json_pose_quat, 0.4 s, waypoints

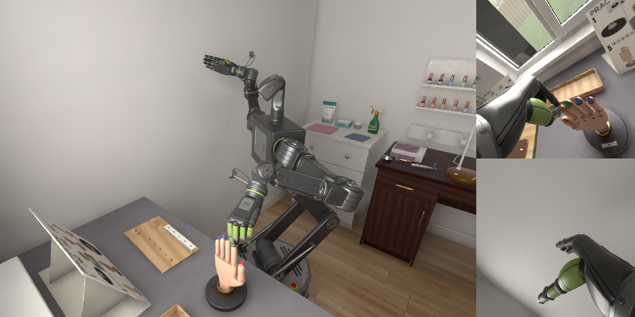R 272 -280 672, 88 39 27, 37 -92 13, 96, tips 15 -12 123, 21 106 124, 4 106 125, -13 107 122, -28 104 102. L 376 570 238, 15 15 -98, -69 -69 -21, 0, tips 15 -42 123, 16 -54 125, 7 -45 63, -10 -43 56, -22 -42 51. Base. Camera 536 1161 789, -25 -87 -42, -96 27 1
{"right": {"position": [0.272, -0.280, 0.672], "rotation": [0.110, -0.581, -0.166, -0.789], "gripper": 0.096, "thumb": [0.015, -0.012, 0.123], "index": [0.021, 0.106, 0.124], "middle": [0.004, 0.106, 0.125], "ring": [-0.013, 0.107, 0.122], "little": [-0.028, 0.104, 0.102]}, "left": {"position": [0.376, 0.570, 0.238], "rotation": [0.098, -0.918, 0.383, -0.043], "gripper": 0.000, "thumb": [0.015, -0.042, 0.123], "index": [0.016, -0.054, 0.125], "middle": [0.007, -0.045, 0.063], "ring": [-0.010, -0.043, 0.056], "little": [-0.022, -0.042, 0.051]}, "base": [0.000, 0.000, 0.000]}

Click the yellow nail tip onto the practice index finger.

{"right": {"position": [0.272, -0.281, 0.672], "rotation": [0.111, -0.582, -0.166, -0.788]}, "left": {"position": [0.374, 0.570, 0.227], "rotation": [0.094, -0.918, 0.383, -0.039], "thumb": [0.017, -0.054, 0.118], "index": [0.019, -0.041, 0.119]}}
